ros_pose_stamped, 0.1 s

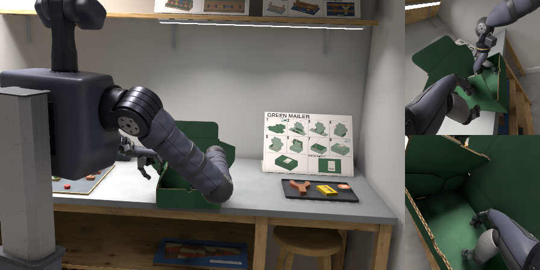R 576 -158 867, 1 0 -100, 64 77 1, 59, tips 15 10 124, 23 84 125, 6 84 125, -10 41 60, -21 40 54. L 464 -19 964, 25 -15 -96, -80 52 -29, 30, tips 16 -29 122, 22 -72 124, 6 -75 123, -10 -40 63, -21 -39 57. Base. Camera -881 -864 1504, 88 42 -23, 44 -90 3
right_pose: {position: {x: 0.5757, y: -0.1577, z: 0.8669}, orientation: {x: 0.340, y: 0.941, z: 0.002, w: 0.004}}
right_gripper: {position: 0.0589}
right_thumb: {thumb_x: 0.0149, thumb_y: 0.0103, thumb_z: 0.1239}
right_index: {index_x: 0.0235, index_y: 0.0840, index_z: 0.1252}
right_middle: {middle_x: 0.0063, middle_y: 0.0843, middle_z: 0.1247}
right_ring: {ring_x: -0.0095, ring_y: 0.0411, ring_z: 0.0597}
right_little: {little_x: -0.0214, little_y: 0.0405, little_z: 0.0540}
left_pose: {position: {x: 0.4645, y: -0.0189, z: 0.9642}, orientation: {x: -0.471, y: 0.870, z: -0.128, w: 0.075}}
left_gripper: {position: 0.0298}
left_thumb: {thumb_x: 0.0163, thumb_y: -0.0289, thumb_z: 0.1223}
left_index: {index_x: 0.0222, index_y: -0.0721, index_z: 0.1241}
left_middle: {middle_x: 0.0062, middle_y: -0.0751, middle_z: 0.1234}
left_ring: {ring_x: -0.0095, ring_y: -0.0402, ring_z: 0.0632}
left_little: {little_x: -0.0212, little_y: -0.0389, little_z: 0.0573}
base: {forward: 0.0000, left: 0.0000, turn_left: 0.000}

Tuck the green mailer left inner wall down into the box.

right_pose: {position: {x: 0.5737, y: -0.1596, z: 0.8497}, orientation: {x: 0.338, y: 0.941, z: 0.001, w: 0.000}}
right_gripper: {position: 0.0608}
right_thumb: {thumb_x: 0.0151, thumb_y: 0.0098, thumb_z: 0.1248}
right_index: {index_x: 0.0236, index_y: 0.0851, index_z: 0.1253}
right_middle: {middle_x: 0.0062, middle_y: 0.0850, middle_z: 0.1248}
right_ring: {ring_x: -0.0095, ring_y: 0.0410, ring_z: 0.0623}
right_little: {little_x: -0.0214, little_y: 0.0398, little_z: 0.0561}
left_pose: {position: {x: 0.4794, y: -0.0336, z: 0.9534}, orientation: {x: -0.427, y: 0.898, z: -0.092, w: 0.047}}
left_gripper: {position: 0.0455}
left_thumb: {thumb_x: 0.0148, thumb_y: -0.0150, thumb_z: 0.1242}
left_index: {index_x: 0.0237, index_y: -0.0792, index_z: 0.1256}
left_middle: {middle_x: 0.0062, middle_y: -0.0782, middle_z: 0.1249}
left_ring: {ring_x: -0.0095, ring_y: -0.0402, ring_z: 0.0653}
left_little: {little_x: -0.0211, little_y: -0.0389, little_z: 0.0593}
